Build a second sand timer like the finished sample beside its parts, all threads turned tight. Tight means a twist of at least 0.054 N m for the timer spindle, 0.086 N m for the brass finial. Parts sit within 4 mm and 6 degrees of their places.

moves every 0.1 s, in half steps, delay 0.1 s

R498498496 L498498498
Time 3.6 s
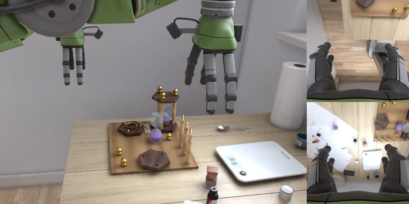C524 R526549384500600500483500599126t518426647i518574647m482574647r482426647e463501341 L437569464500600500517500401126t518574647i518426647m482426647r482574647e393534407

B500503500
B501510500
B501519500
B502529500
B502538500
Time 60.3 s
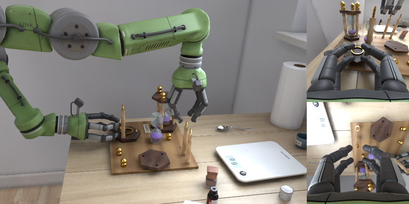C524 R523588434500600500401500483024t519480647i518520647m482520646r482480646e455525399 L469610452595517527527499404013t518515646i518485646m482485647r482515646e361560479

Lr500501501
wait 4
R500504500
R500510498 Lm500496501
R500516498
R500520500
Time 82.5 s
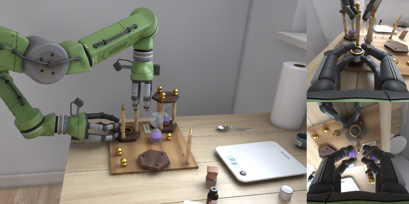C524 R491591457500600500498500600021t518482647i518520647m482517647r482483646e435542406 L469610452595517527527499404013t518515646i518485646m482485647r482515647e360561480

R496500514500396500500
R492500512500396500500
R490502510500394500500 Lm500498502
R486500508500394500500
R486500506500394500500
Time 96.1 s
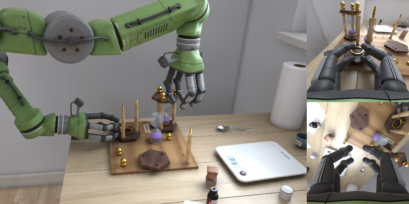C524 R521576430500600500431500572023t518480647i518519646m482520646r482480647e453526398 L469610452595517527527499404013t518515646i518485646m482485646r482515646e360561480

R529546469502432500500 Lr500501501
R517550479500456500500 Lm500497502
R510538490500478498500
R504524498 Lm500498501
R500510500
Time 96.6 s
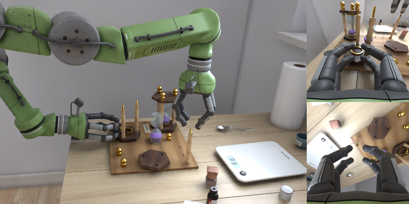C524 R527587424500600500406499534023t518480647i518519646m482520646r482480647e457526394 L469610452595517527527499404013t518515646i518485646m482485647r482515647e360561480

R498504500
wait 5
Lr500502500
hold
R500502500
R500506500
R500510500 Lr500501500
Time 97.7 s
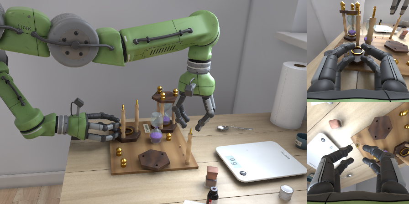C524 R527588424500600500406500535023t518480647i518519646m482520646r482480647e456527394 L469610452595516527527499404013t518515646i518485646m482485647r482515647e360561480

R500516500
R500522500
R500524500
R502520500t500504500i500497500m500497500r500504500
R500514500t500505500i500496500m500496500r500505500
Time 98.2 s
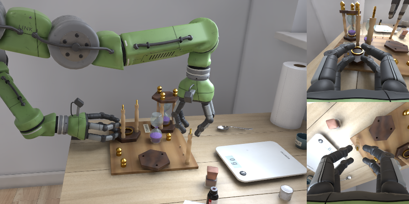C524 R527593424500600500406500535023t518480647i518519646m482520646r482480647e456528394 L469610452595516527527499404013t518515646i518485646m482485647r482515646e360561480

R500508500t500505500r500505500
Rt500505500i500496500m500496500r500505500 Lm500497501
Rt500505500i500496500m500496500r500505500
Rt500505500i500496500m500496500r500505500
Rt500500499i500501500m500496500r500505500
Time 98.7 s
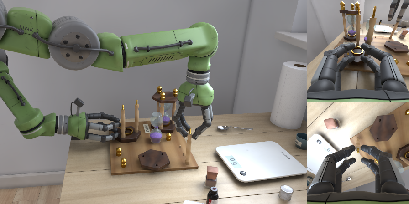C524 R527595424500600500406500535011t518488647i518515646m482515646r482487647e456529394 L469610452595517527527499404013t518515646i518485646m482485647r482515646e360561480

Rt500499500m500496501r500505500
R500500500m500496501r500505500
Rm500495500r500505500
Rm500494500
Rt500505498i500495498m500494497r500505497
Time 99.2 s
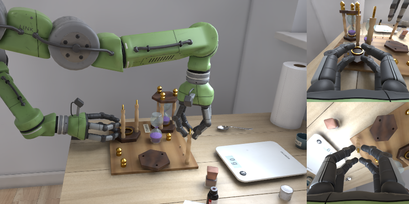C524 R527595424500600500406500535013t518487647i518516647m482509647r482494647e456529394 L469610452595517527527499404013t518515646i518485646m482485646r482515646e360561480

Rt500502499i500499500m500498499r500502499
Rm500498499 Lr500500501
Rt500504499i500494498m500491497r500508497
Rt500509497i500487495m500485494r500514494
Rt500511495i500483493m500481491r500518491
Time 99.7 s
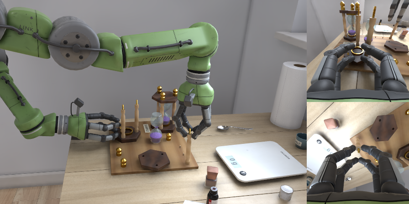C524 R527595424500600500406500535009t518489646i518515646m482507647r482495647e456529394 L469610452595517527527499404013t518515646i518485646m482485647r482515647e360561480

hold
Rr500518491
R500492500
R500480500
R494458504500494500500 Lr500501500
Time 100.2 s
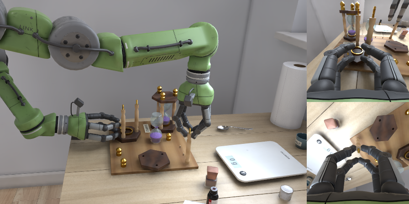C524 R527594424500600500406500535008t518490646i518514646m482506647r482495647e456529394 L469610452595517527527499404013t518515646i518485646m482485647r482515647e360561480

R486434510500484500500e490480504 Le498504500
R467418523500462500500
R443414538500436502500
R424422551498414502500
R414434557498402500500
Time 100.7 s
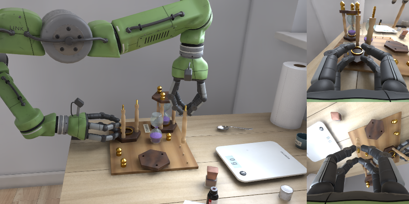C524 R521577428500600501400500507008t518490646i518514646m482506647r482496647e451525396 L469610452595517527527499404013t518515646i518485646m482485647r482515647e360561480

R408454557498392502500
R406476555498388502500 Lr500501500
R408492553500386502500
R410500551500386502500
R414512549498386502500e446490506 Le498502500
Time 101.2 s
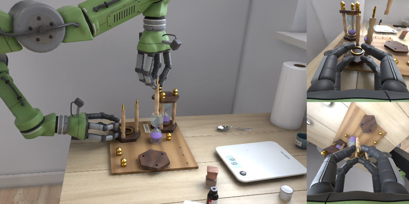C524 R496566443501600500438501421008t518490646i518514646m482506647r482496647e435522399 L469610452595516527527499404013t518515646i518485646m482485647r482515647e360561480

R416528549498388502500e450496504 Le498504500
R423546545500392502500
R431562542500398502500
R447570536500416502500
R463574525500442502500
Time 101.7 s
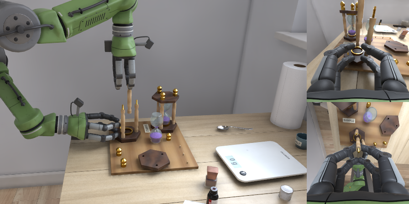C524 R475575455501600500535500406008t518490646i518514646m482506647r482495647e422523400 L469610452595516527527499404013t518515646i518485646m482485647r482515647e360561480

R482558513502468500500
R494538504502488500500
R500518500
hold
hold
